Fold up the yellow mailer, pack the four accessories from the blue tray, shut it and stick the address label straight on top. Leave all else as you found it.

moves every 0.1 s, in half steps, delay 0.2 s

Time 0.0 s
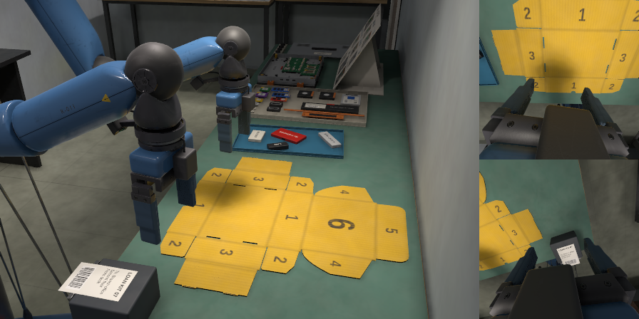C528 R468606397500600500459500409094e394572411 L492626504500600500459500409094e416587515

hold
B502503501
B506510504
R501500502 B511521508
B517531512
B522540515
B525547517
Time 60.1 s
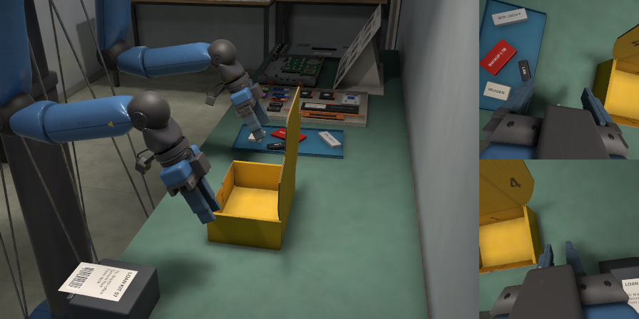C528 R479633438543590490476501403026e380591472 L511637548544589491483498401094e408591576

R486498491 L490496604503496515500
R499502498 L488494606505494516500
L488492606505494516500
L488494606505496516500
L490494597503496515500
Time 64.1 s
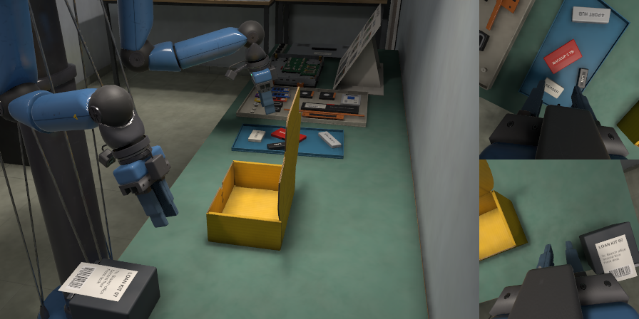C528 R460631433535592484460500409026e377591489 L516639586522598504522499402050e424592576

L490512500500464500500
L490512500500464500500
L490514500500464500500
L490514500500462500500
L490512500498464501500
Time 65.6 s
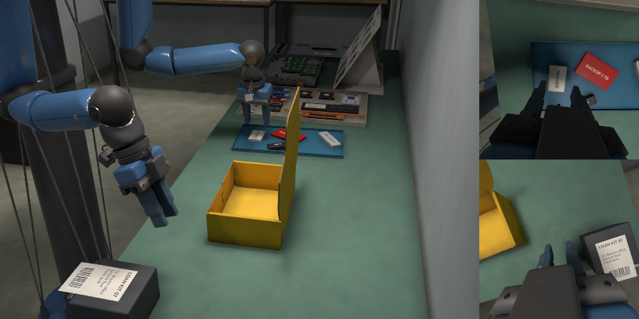C528 R460631433535592484460500409026e377591489 L507651586507598520596500470050e424592578

hold
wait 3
L497500500
hold
hold
L500498500
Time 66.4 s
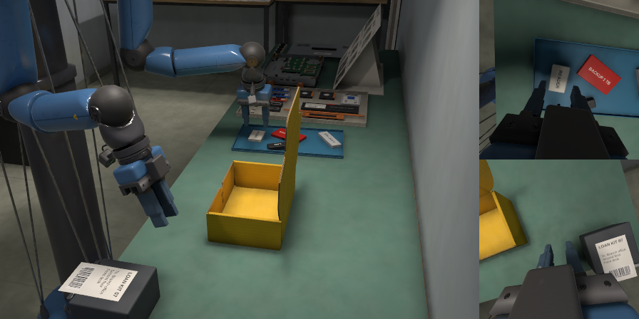C528 R460631433535592484460500409026e377591489 L507651586506598520596500474050e424592578

hold
L500504500500500500513
L500526500
L502548499
L502548503500502500500
L502536506500502500470
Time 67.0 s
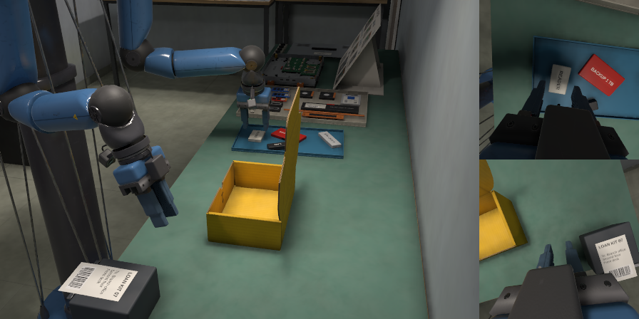C528 R460631433535592484460500409026e377591489 L507655586506598520596500473060e424592578

L501520504
hold
L500500500
hold
hold
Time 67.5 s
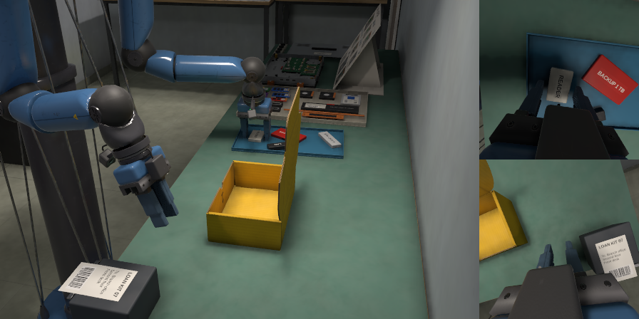C528 R460631433535592484460500409026e377591489 L507662587506598520596500473052e425592578

hold
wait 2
L502462496500502500500
L503426488500506500500
L507432465500516500500
L510456443501526502500
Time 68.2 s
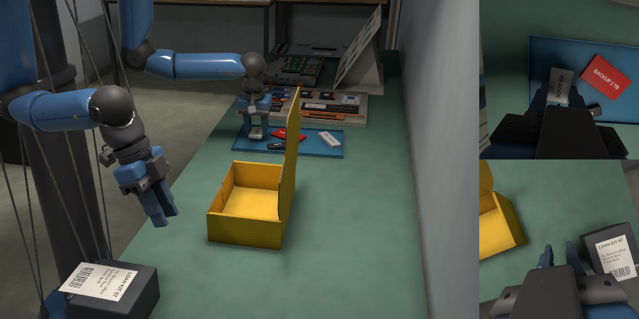C528 R460631433535592484460500409026e377591489 L508656586506598520596499471041e425592578

L513470430501532502500
L517476425500534500500
L517478425498536501500
L516476424498536501500
L516476424498536501500
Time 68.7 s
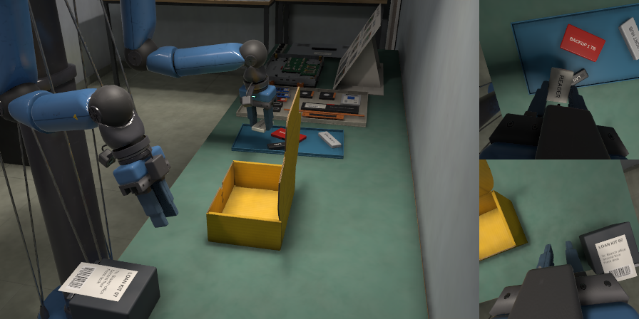C528 R460631433535592484460500409026e377591489 L511645569511598519585500447041e427592579

L516476424499536498500
L512480422500536500500
L508482420498534501500
L504486415498532501500
L499490411500532500500
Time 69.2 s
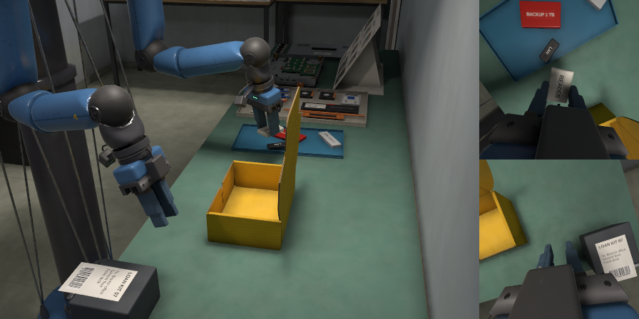C528 R460631433535592484460500409026e377591489 L515639548517598514561501421041e435592577

L494494408500532500500
L491498404498532501500
L487500402498530501500
L486502401498530501500
L485502399497530500500
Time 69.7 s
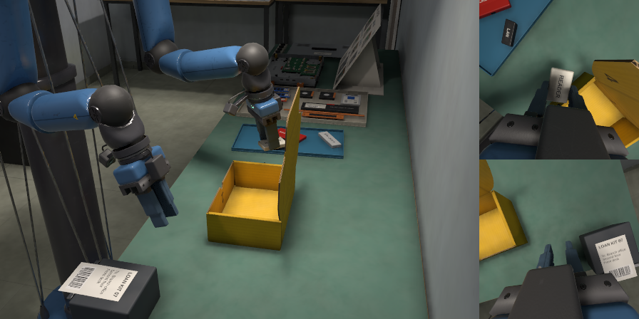C528 R460631433535592484460500409026e377591489 L514637522519598508535501406041e442592571

L485502399497530500500
L484502400500530500500
L485500402500528500500
L484500400498530501500
L484502400498530501500
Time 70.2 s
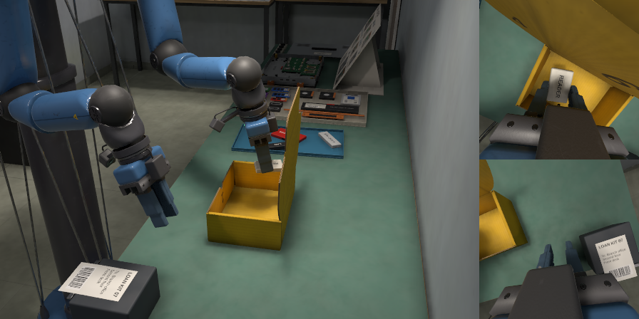C528 R460631433535592484460500409026e377591489 L509638494521598502507501400041e449589558

L485502402500530500500
L487500408500528500500
L491500444497516500500
L497498482
hold
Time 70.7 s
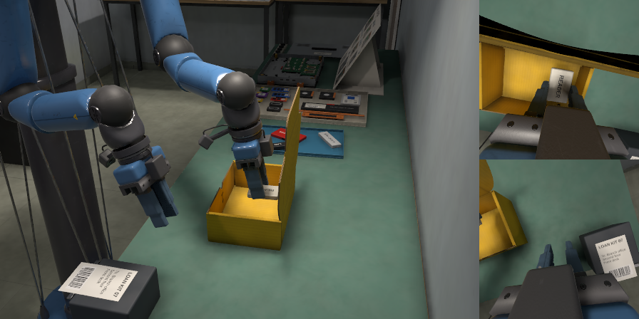C528 R460631433535592484460500409026e377591489 L505639468520598497480501402041e455582541

L500498503500500500500
L500500503
L500508500
L508542497500502500500
L515574494500504500500
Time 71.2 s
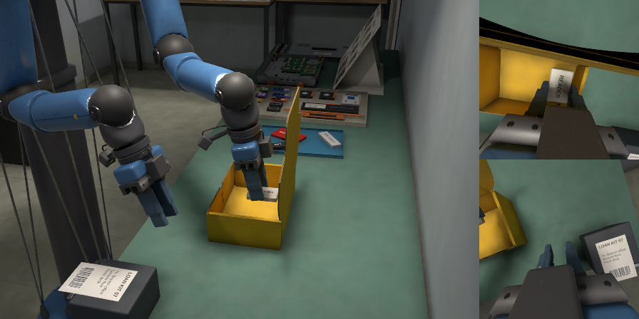C528 R460631433535592484460500409026e377591489 L505639467521598496479500402041e455582540

L518584494
L516580495
L512560496
L507538500
L503520500
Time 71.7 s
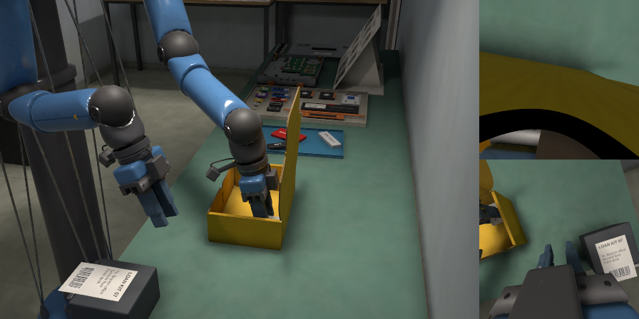C528 R460631433535592484460500409026e377591489 L509660466520598496478501403041e459578534

L500510500500500500512
hold
hold
hold
hold
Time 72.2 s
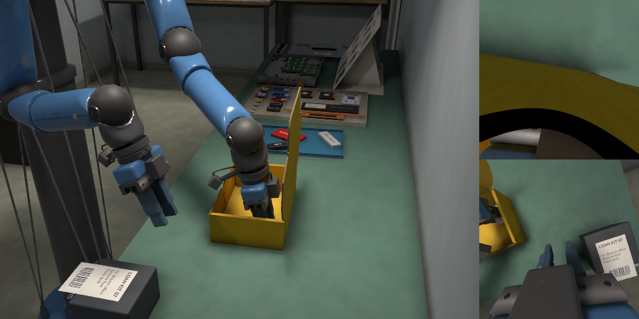C528 R460631433535592484460500409026e377591489 L509663466520598496478501403052e460576533

hold
hold
hold
hold
hold
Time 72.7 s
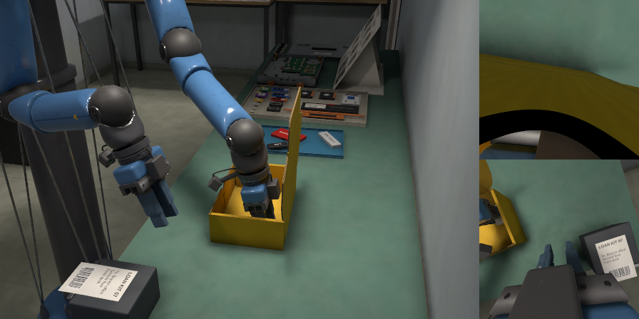C528 R460631433535592484460500409026e377591489 L509663466520598496478500403053e460577533

L503462500500498500500
L503426500500496500500
L494410502
L486412511500498500480
L488430534500496500500
L496454558500494500500
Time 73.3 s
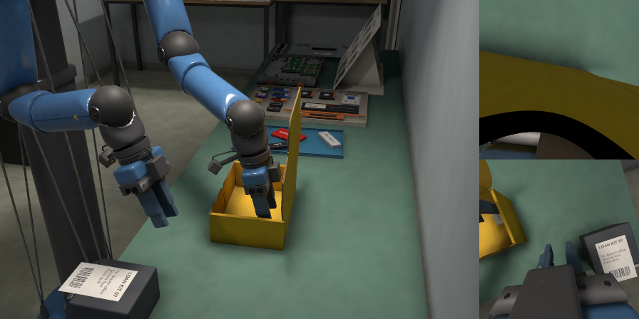C528 R460631433535592484460500409026e377591489 L509647466521598496479500402053e457580538

L507476580501492502500
L514492597501490502500
L514498604502490499500
L514498604502490499500
L515498601500490500500
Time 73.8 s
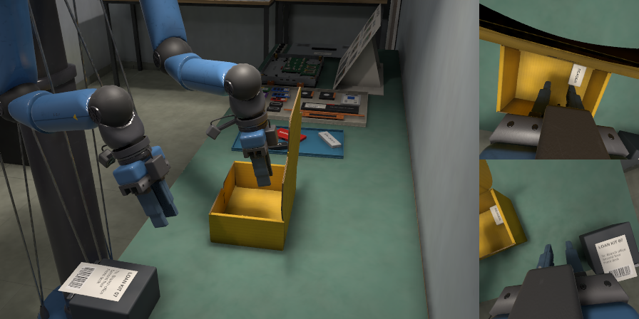C528 R460631433535592484460500409026e377591489 L509638483520598497485500401033e453586551

L515498601500490500500
L515498601503490500500
L515498601503490500500
L515498601502490499500
L516498603502490499500
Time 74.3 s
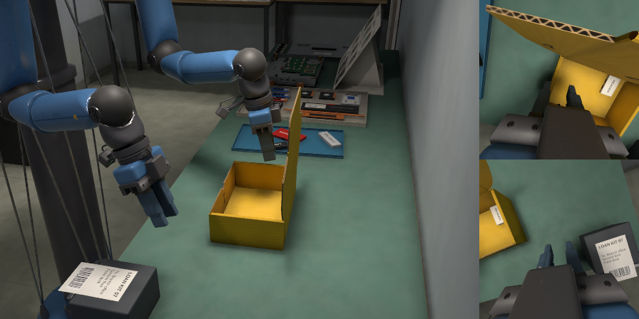C528 R460631433535592484460500409026e377591489 L514638511521598499495500400033e445591567

L516500600500490500500
L516506600500488500500
L516512600502486499500
L516518600502484499500
L517522597502484499500
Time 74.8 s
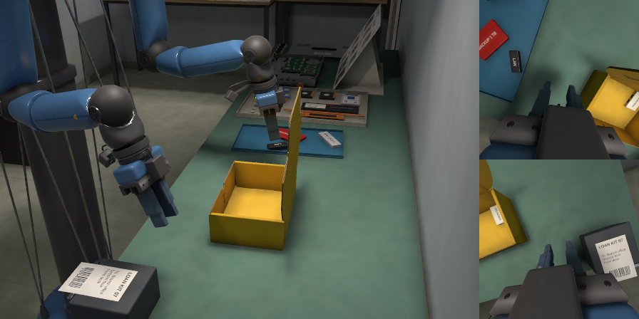C528 R460631433535592484460500409026e377591489 L518638539520598500505499400033e436592576

L519530593502484499500
L515548581503486500500
L510560564501490502500
L507542537
hold
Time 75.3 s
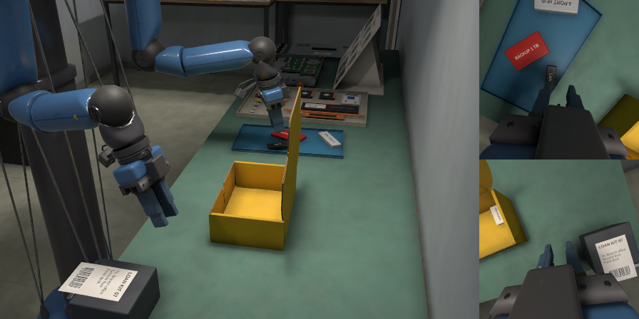C528 R460631433535592484460500409026e377591489 L522646565520598504519500402033e432592578

hold
hold
hold
hold
L503514498502498499504
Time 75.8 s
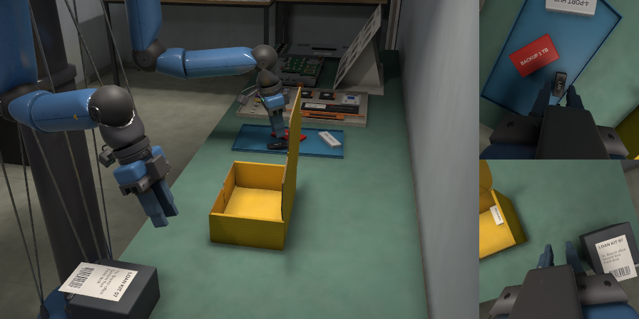C528 R460631433535592484460500409026e377591489 L523651570520598504521500402033e432592578

L506526495502496499500
L506530498
L507530500
L508528501
L507522502
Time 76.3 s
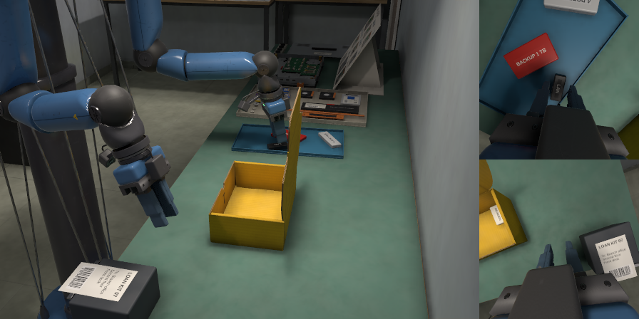C528 R460631433535592484460500409026e377591489 L524656569520598506523501403037e434592577

L504512505
L499504506
L499500508
L497502510
L498504507
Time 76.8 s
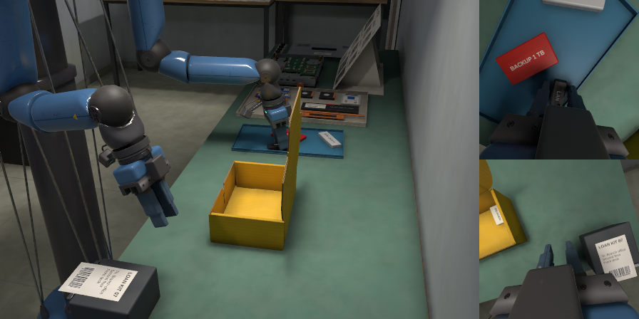C528 R460631433535592484460500409026e377591489 L526661570520598505523501403037e435592577

L500506503500500500481
L500504500
L500504500
hold
hold
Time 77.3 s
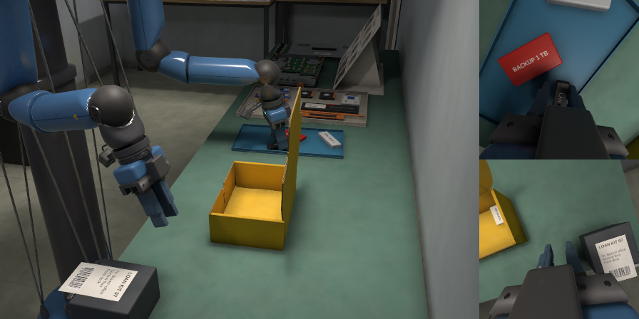C528 R460631433535592484460500409026e377591489 L525662571520598505523501403037e435592577

hold
hold
hold
L498458494500500500490
L496420481500502500500
L488422454500508500500
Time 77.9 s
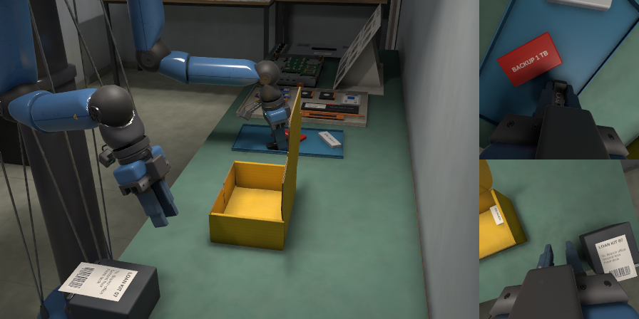C528 R460631433535592484460500409026e377591489 L525661571520598505523501403025e435592577

L483440426500514500500
L479452408498516501500
L479458404498516501500
L477464402498516501500
L476470401498516501500
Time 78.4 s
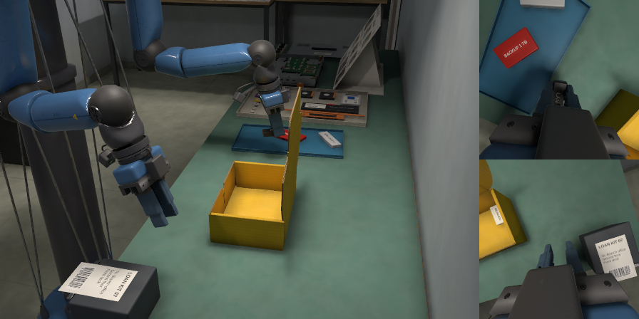C528 R460631433535592484460500409026e377591489 L521642551521598503511501401025e434592578

L477478398498514501500
L476486396498512501500
L474494395498512501500
L474500395500512500500
L474502395500510500500
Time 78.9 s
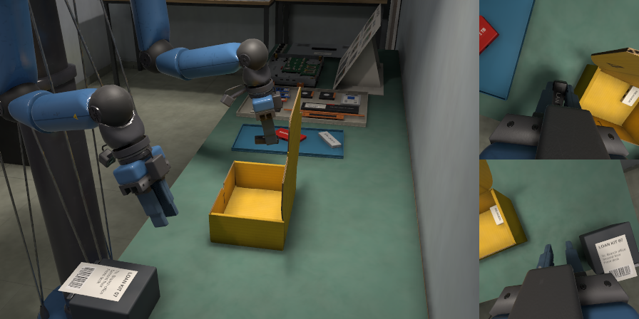C528 R460631433535592484460500409026e377591489 L515637527521598501500501400025e439592574

L474502395498510501500
L474502395498510501500
L473502396497510500500
L473502396497512500500
L474502397498512501500
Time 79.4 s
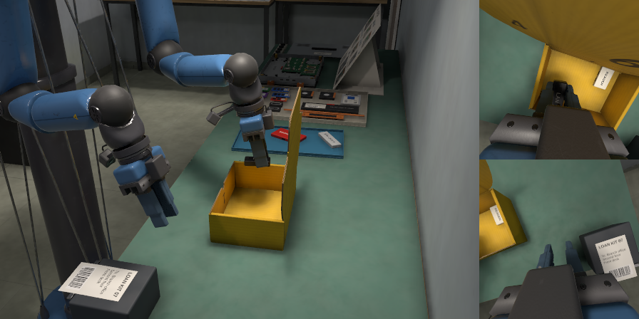C528 R460631433535592484460500409026e377591489 L507638495521598499489501401025e447590560

L475504399498510501500
L474510405500508500500
L477538435500506500500
L481566467
L483582490497502500500
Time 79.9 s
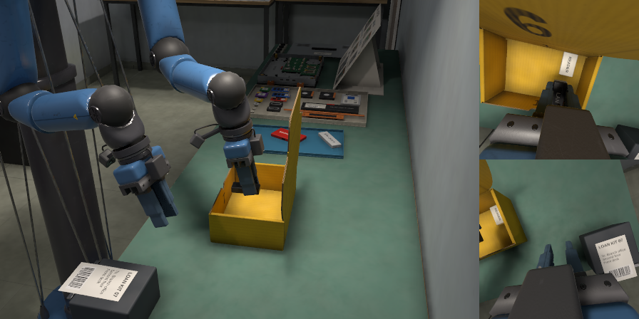C528 R460631433535592484460500409026e377591489 L500641471521598497481501402025e452585545

L484584502
L488566507
L492542503
L496522501
L498510501500500500512
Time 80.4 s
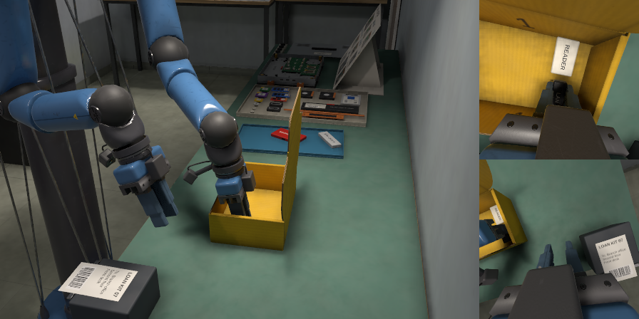C528 R460631433535592484460500409026e377591489 L496662469521598496480500402025e451583541

hold
hold
hold
hold
hold
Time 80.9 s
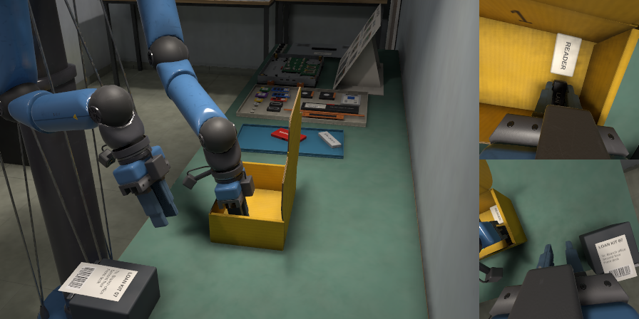C528 R460631433535592484460500409026e377591489 L496663469521598496480500402034e451583541

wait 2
L503460500
L506420498500502500500
L512404499
L518408507501502502539
L523432535501504502500
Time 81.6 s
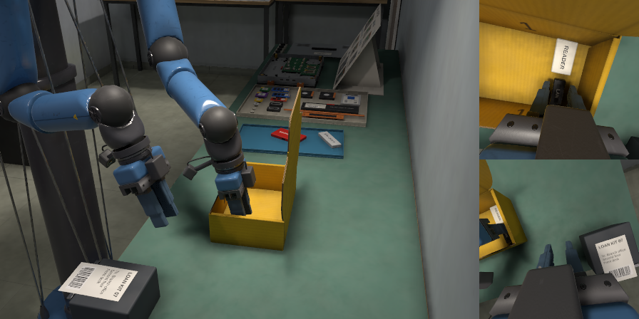C528 R460631433535592484460500409026e377591489 L497652469521598496479500402037e451584543

L526460565500506500500
L527480590500508500500
L528492601502510499500
L528498606502510499500
L526498605500510500500
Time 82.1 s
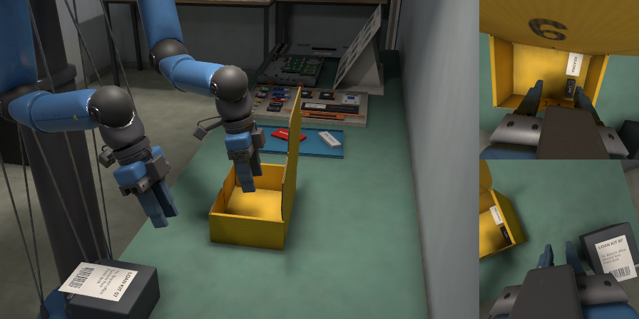C528 R460631433535592485460500409026e377591489 L503638481520598494475500403070e450588553

L526496603500510500500
L527498604502510499500
L527498604503510500500
L527498604503510500500
L527498604502510499500
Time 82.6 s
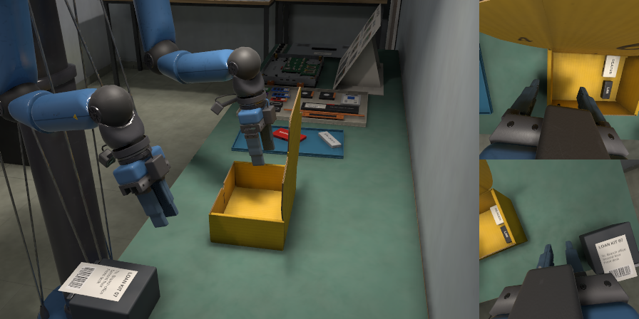C528 R460631433535592484460500409026e377591489 L511638513519598492464500407076e441592572

L526500603502510499500
L526504603500512500500
L529508603500512500500
L529512603502512499500
L528514601502514499500
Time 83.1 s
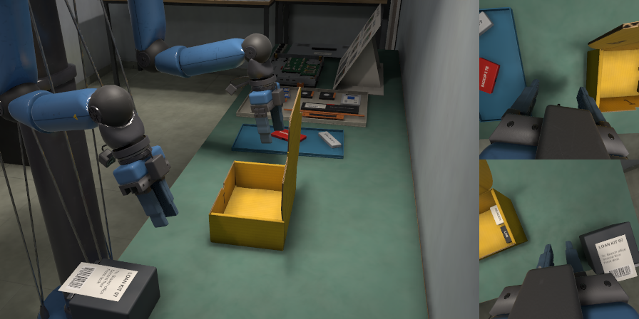C528 R460631433535592484460500409026e377591489 L518638539518598490455499411076e435592577

L529516603502514499500
L529516603502514499500
L529518603503514500500
L528522601503514500500
L527538590502512499500
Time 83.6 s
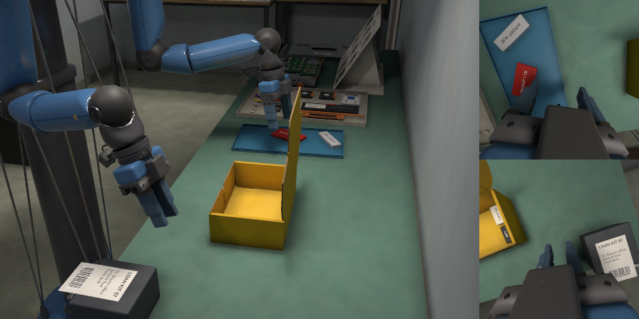C528 R460631433535592484460500409026e377591489 L526642570517598488442500418076e437592577

L522552573502508499500
L511538542501504502500
L504512512501502502500
hold
hold
